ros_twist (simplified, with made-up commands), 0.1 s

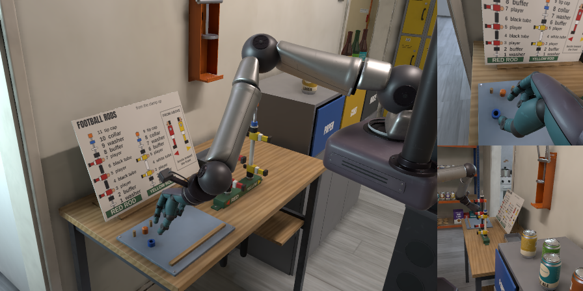R 390 473 60, 14 42 -90, 95 -31 0, 19, tips 15 23 124, 15 71 126, 6 43 74, -10 40 66, -21 39 60. Base. Camera -320 894 652, 69 -60 -41, -64 -77 4

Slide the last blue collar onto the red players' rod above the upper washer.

twist: {linear: {x: 0.002, y: 0.008, z: -0.030}, angular: {x: 0.00, y: 0.00, z: 0.00}}
gripper: {position: 0.019}
thumb: {thumb_x: 0.000, thumb_y: 0.000, thumb_z: 0.000}
index: {index_x: 0.000, index_y: 0.000, index_z: 0.000}
middle: {middle_x: 0.000, middle_y: 0.000, middle_z: 0.000}
ring: {ring_x: 0.000, ring_y: 0.000, ring_z: 0.000}
little: {little_x: 0.000, little_y: 0.000, little_z: 0.000}
cmd_vel: {linear: {x: 0.000, y: 0.000}, angular: {z: 0.00}}
